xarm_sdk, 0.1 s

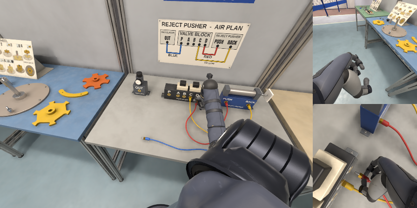R 378 -644 35, 62 12 -77, -60 -55 -57, 2, tips 19 34 106, 18 57 108, 7 45 63, -10 43 55, -22 42 50. L 438 384 238, 28 -52 -81, -82 -57 8, 14, tips 17 -26 107, 17 -68 108, 7 -43 74, -10 -40 66, -21 -39 60. Base. Head -42 45. Camera 110 -55 636, 52 -47 -71, -67 -74 0
right.set_servo_cartesian([378.4, -644.3, 35.3, -143.4, -15.6, -58.8])
right.set_gripper_position(20)
right.move_thumb(18.8, 33.9, 106.1)
right.move_index(18.3, 57.4, 108.1)
right.move_middle(6.7, 45.0, 62.7)
right.move_ring(-10.0, 43.2, 55.2)
right.move_little(-21.8, 42.3, 50.0)
left.set_servo_cartesian([437.6, 383.9, 238.2, 174.2, -35.9, -51.5])
left.set_gripper_position(127)
left.move_thumb(17.0, -26.1, 106.8)
left.move_index(17.3, -67.8, 107.7)
left.move_middle(6.6, -43.1, 73.7)
left.move_ring(-10.0, -39.9, 65.8)
left.move_little(-21.2, -38.6, 59.9)
base.move(0.0, 0.0, 0.0)
head.move(-42.2, 45.2)

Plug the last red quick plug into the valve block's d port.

right.set_servo_cartesian([382.2, -650.2, 36.1, -143.5, -15.2, -57.8])
right.set_gripper_position(0)
right.move_thumb(18.7, 41.1, 102.1)
right.move_index(19.6, 48.3, 102.3)
right.move_middle(6.8, 45.0, 62.8)
right.move_ring(-10.5, 42.9, 55.7)
right.move_little(-22.1, 42.3, 49.8)
left.set_servo_cartesian([437.5, 384.2, 238.0, 174.2, -35.9, -51.5])
left.set_gripper_position(129)
left.move_thumb(17.0, -25.9, 107.0)
left.move_middle(6.6, -43.4, 73.4)
left.move_ring(-10.1, -39.8, 65.8)
left.move_little(-20.9, -38.7, 59.9)
base.move(-0.1, 0.0, 0.0)
head.move(-42.0, 45.2)
